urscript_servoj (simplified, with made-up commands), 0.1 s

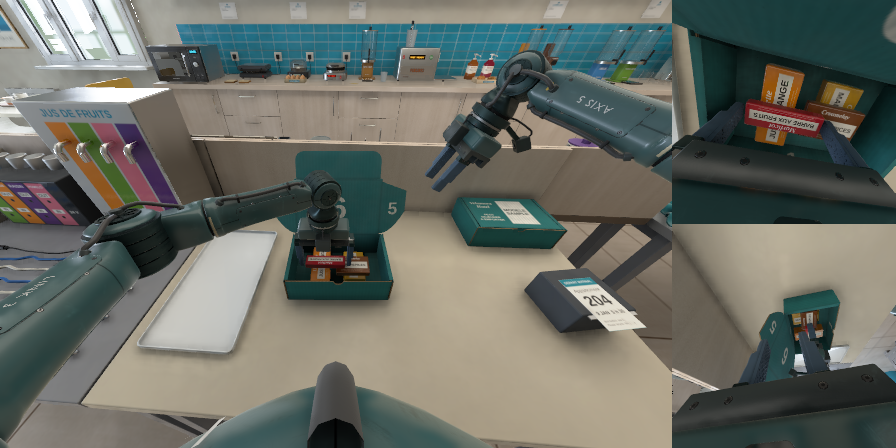R joints 99 44 -86 73 -68 86 -60, 563 -217 252, 7 41 -91, -100 0 -7, 41. L joints 76 14 -84 77 76 -89 62, 504 26 55, 1 0 -100, -1 -100 0, 108. Torso joints 363. Base. Head 0 40. Camera 114 0 501, 77 0 -64, 0 -100 0
right: servoj([1.7303, 0.7647, -1.4955, 1.2687, -1.1849, 1.5077, -1.0464])
right: rq_move(161)
left: servoj([1.3346, 0.2436, -1.4666, 1.3496, 1.3321, -1.5588, 1.0831])
left: rq_move(6)
set_torso([0.363])
set_base([0.000, 0.000, 0.0000])
set_head([-0.0012, 0.6988])

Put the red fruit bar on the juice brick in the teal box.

left: servoj([1.3469, 0.2483, -1.4568, 1.3599, 1.3406, -1.5753, 1.0866])
left: rq_move(0)
set_head([-0.0012, 0.7014])
